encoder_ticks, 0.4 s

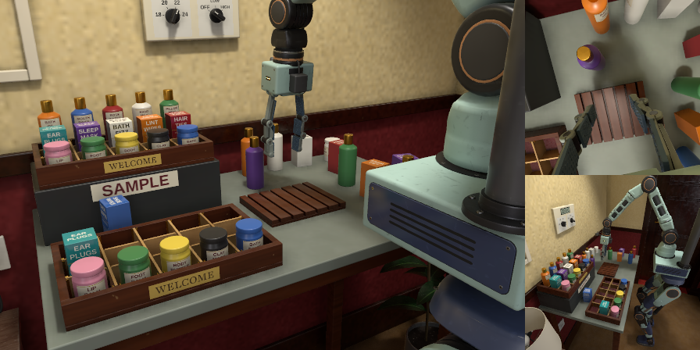R joints 1 28 8 112 -7 34 7, 506 40 928, 10 1 -100, 6 -100 0, 63. Torso joints 377. Base. Camera -311 536 1192, 83 -45 -33, -48 -88 -2
2063,2369,2135,3323,1973,2440,2130,63,377,0,0,2048

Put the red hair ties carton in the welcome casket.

2210,2450,2132,3174,1981,2543,1953,63,377,0,0,2048
